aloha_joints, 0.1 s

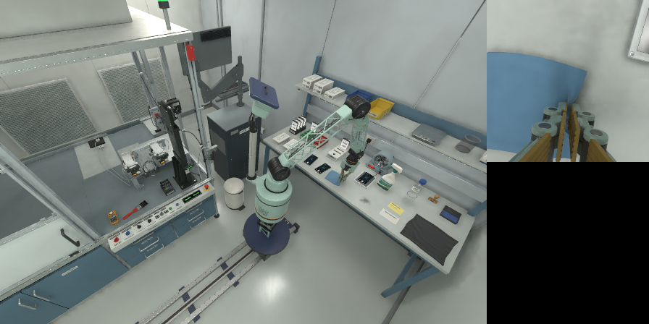R joints 39 42 120 0 18 -30, 541 -412 25, 0 0 -100, -15 -99 0, 4. Torso joints 163. Base. Camera -970 -416 1450, 57 43 -70, 60 -80 0
[0.679, 0.728, 2.094, 0.000, 0.320, -0.526, 0.02, 0.163, 0.000, 0.000, 0.000]

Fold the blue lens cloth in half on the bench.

[0.678, 0.731, 2.093, 0.003, 0.319, -0.527, 0.04, 0.163, 0.000, 0.000, 0.000]
